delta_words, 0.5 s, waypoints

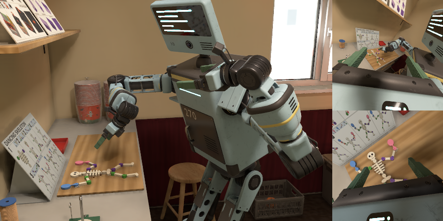R -302 554 1466, -61 77 18, 29 1 96, 110. L 79 173 1001, -70 16 70, 65 -27 71, 110. Base. Camera 1528, 0 27 96, 100 2 0

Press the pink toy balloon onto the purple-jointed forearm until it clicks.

R right 75 up 22 near 36 tipaway 1 ccw 8 tipleft 2 L down 1 near 1 tipaway 0
